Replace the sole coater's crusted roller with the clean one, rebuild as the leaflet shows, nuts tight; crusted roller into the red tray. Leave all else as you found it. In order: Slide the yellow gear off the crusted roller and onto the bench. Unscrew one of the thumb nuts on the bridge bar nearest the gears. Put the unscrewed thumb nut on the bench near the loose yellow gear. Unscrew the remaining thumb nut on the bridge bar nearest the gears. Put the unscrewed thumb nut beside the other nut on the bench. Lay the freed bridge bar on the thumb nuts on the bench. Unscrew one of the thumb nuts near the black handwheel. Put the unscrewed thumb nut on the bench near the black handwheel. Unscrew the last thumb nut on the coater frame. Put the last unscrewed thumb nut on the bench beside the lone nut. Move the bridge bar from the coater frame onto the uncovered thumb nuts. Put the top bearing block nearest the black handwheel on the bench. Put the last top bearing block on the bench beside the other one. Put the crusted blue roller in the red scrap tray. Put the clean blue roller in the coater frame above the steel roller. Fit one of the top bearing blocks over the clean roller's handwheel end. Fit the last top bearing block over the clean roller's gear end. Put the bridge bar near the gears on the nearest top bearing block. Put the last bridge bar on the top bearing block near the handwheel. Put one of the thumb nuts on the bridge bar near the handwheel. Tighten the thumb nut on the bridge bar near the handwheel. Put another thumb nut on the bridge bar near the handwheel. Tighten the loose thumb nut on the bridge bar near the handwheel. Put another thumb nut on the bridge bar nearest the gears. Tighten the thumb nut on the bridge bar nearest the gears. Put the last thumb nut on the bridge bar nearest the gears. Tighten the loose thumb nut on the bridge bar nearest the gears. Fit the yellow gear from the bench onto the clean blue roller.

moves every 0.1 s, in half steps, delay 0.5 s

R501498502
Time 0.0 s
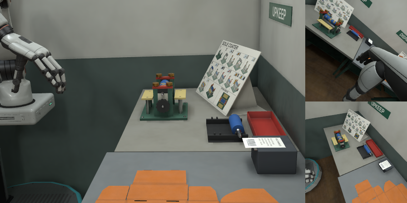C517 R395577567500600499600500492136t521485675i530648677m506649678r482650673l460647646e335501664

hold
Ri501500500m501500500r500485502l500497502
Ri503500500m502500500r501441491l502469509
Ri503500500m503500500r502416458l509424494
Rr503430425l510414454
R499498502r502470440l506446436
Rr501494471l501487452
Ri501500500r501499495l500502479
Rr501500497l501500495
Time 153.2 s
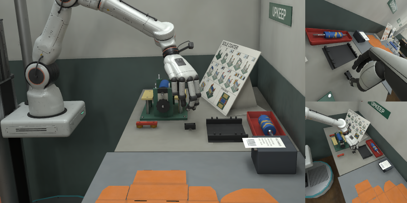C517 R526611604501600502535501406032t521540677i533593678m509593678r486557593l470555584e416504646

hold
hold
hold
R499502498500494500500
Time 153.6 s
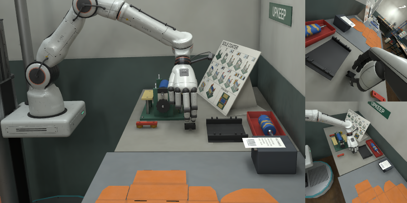C517 R528621602501600501491501400032t521540677i533593678m509593678r486557593l470555584e431514646

R499508496500490500500
R497512495500490500500
R497514495500492500500
R497516497
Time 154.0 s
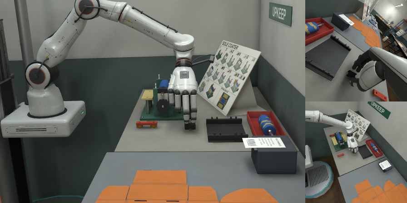C517 R528622602500600500489500401032t521540677i533593678m509593678r486557593l470555584e432515646

R498518501500498500500
R498512501
hold
hold
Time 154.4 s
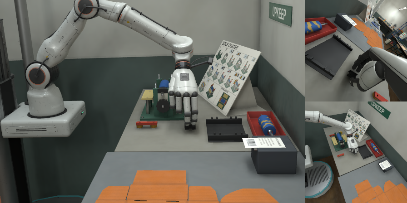C517 R528625601500600500496500400032t521540677i533593678m509593678r486557593l470555584e432515646

Rt501503500i500497500m500497500
Rt501505500i500494500m500495500
Rm500495500
Rt500504500i500494500m500495500
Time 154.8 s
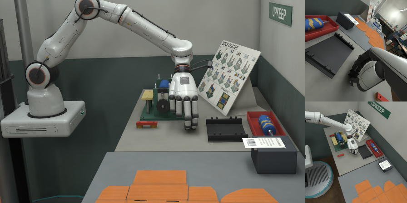C517 R528628601500600500497500400032t521540677i533593678m509593678r486557593l470555584e432516645

Rt500504500i500494500m500495500
Rt500504500i500494500m500495500
Rt500501500i500498500m500499500
Rt500506498i500498498m500498498r500500499l501500499
Rt501511497i499496498m500496498r500500496l501501496
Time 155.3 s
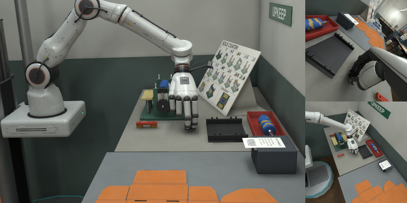C517 R528628601500600500497500400022t522544677i533588678m509588678r486557593l470555584e432516645

Rt501513496i499494498m500495498
Rr500500496l501501496
Rt501512497i499493498m499494498r500500496l501501497
Rr500500496l501501497
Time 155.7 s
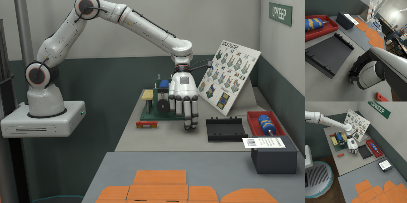C517 R528628601500600500497500400019t521545677i534584679m509585678r486557593l470555584e432516645

Rr500501496l500501497
Rr499501496l500500497
R498496501r499501496l500501497
R498484501
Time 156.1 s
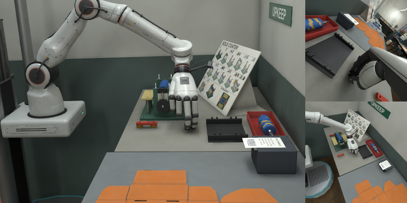C517 R528628601500600500497500400017t522547676i534585678m509585678r486557589l470557580e432516645

R498466501r500501497l500501497
R497438505
R495412512500502500500r500502498
R491396529
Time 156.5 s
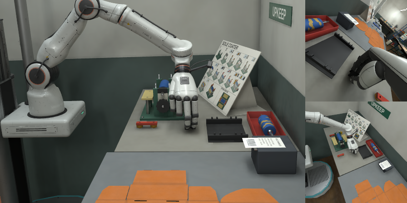C517 R528628601500600500497500400017t522547677i534584678m509585678r486558584l470558576e432516645

R488394547500502500500
R482402565500504500500
R478414580
R474428594501502502500
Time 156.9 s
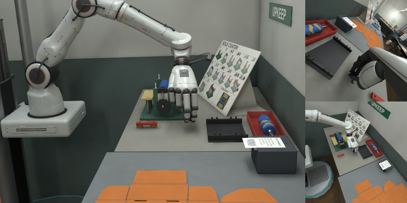C517 R527618602500600500497500400017t522547677i534584678m509585678r486559580l469559572e430513646

R470440603
R471456607501502502500
R470466612502504501500
R469480614
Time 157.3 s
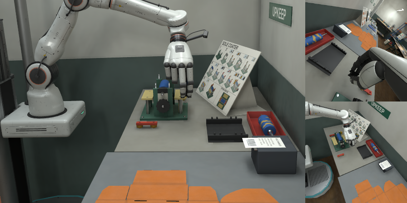C517 R524596613501600500495500400017t522547677i534584678m509585678r486560580l469559572e421507650

R467488617503502503500
R466500619
R467512617501502502500
R470526605
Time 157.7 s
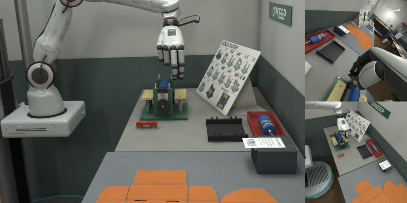C517 R518584636501600499493500400017t522547677i534584678m509585678r486560580l469559572e414503657

R476536587502502501500
R484538550
R491534519
R497518503
